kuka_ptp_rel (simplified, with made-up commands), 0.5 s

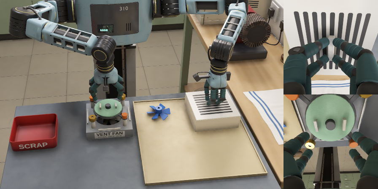R joints 109 25 -106 95 -63 85 -22, 424 -58 132, -20 1 -98, -5 -100 0, 73, tips 19 -44 131, 19 45 131, -19 45 131, -19 -45 131. L joints 118 69 -124 105 -82 79 -146, 455 342 85, 0 -2 -100, -100 -3 0, 4, tips 19 11 129, 19 -10 130, -19 -10 130, -19 10 130. Torso joints 683. Base. Camera 1542 -82 977, -79 11 -61, 13 99 0

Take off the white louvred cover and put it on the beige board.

R: PTP_REL {A1 -0.06, A2 0.22, A3 -0.06, A4 -0.03, A5 -0.10, A6 0.03, A7 -0.24}
R: GRIP(73.3)
L: GRIP(0.0)
